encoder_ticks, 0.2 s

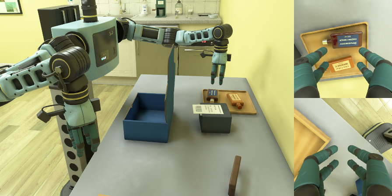R joints 132 104 -112 105 85 -110 -139, 334 -530 168, 0 0 -100, -77 64 0, 20, tips 19 -18 131, 19 18 131, -19 18 131, -19 -18 131. L joints 74 24 -57 62 64 -105 -60, 596 197 112, 0 0 -100, 0 100 0, 66, tips 19 41 131, 19 -41 131, -19 -41 131, -19 41 131. Torso joints 635. Base. Camera 681 -956 549, -33 84 -43, 94 35 -3
3549,3237,771,3242,3015,792,470,20,19,-18,131,19,18,131,-19,18,131,-19,-18,131,2890,2319,1401,2750,2774,853,1366,66,19,41,131,19,-41,131,-19,-41,131,-19,41,131,635,0,0,2048

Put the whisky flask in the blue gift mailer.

3550,3242,774,3246,3014,789,469,20,19,-17,131,19,18,131,-19,18,131,-19,-18,131,2888,2324,1403,2762,2776,850,1371,66,19,41,131,19,-41,131,-19,-41,131,-19,41,131,635,43,-4,2036
